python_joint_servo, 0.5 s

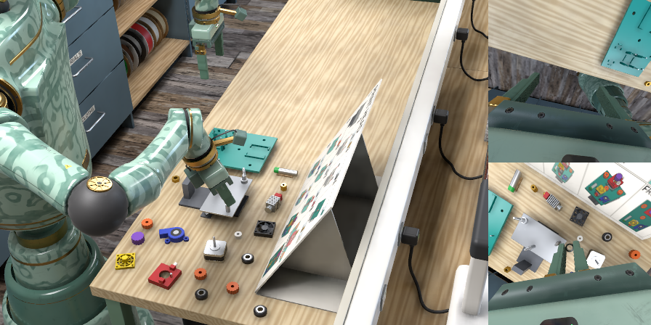R joints 88 45 -96 117 88 -83 75, 472 -153 98, 30 13 -94, 42 -91 0, 15. L joints 95 65 -92 113 121 -105 65, 432 317 151, 1 0 -100, -29 -96 0, 110. Torso joints 358. Base. Camera 563 -1274 1055, -3 79 -61, 100 -1 -6
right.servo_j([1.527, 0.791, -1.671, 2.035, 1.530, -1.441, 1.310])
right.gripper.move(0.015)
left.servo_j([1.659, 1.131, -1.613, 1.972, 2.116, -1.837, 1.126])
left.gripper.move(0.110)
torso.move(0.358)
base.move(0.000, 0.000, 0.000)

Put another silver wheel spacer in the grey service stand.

right.servo_j([1.512, 0.701, -1.683, 2.019, 1.499, -1.460, 1.397])
right.gripper.move(0.010)
left.servo_j([1.659, 1.132, -1.612, 1.972, 2.116, -1.836, 1.125])
